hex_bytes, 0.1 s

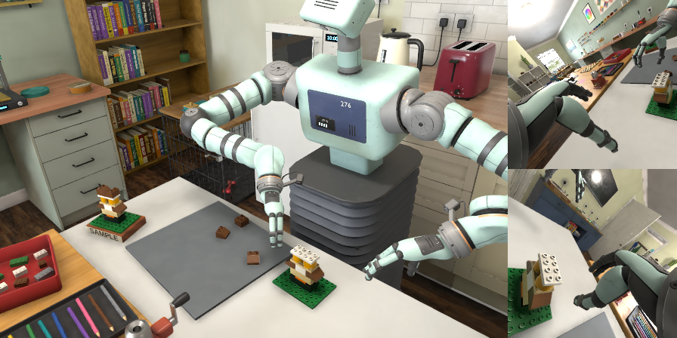R 29 600 753, 2 94 -34, -5 -34 -94, 50, tips 13 8 105, 17 70 105, 3 70 105. L 232 538 568, -35 91 20, 92 30 26, 81, tips 13 10 103, 18 -89 104, 3 -90 105. Base. Camera 739, -2 48 88, 100 5 0

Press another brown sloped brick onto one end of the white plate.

7DB7C581483D84773B605800800800800800800800800800800800800800800800000800800800800800800800800800800800800
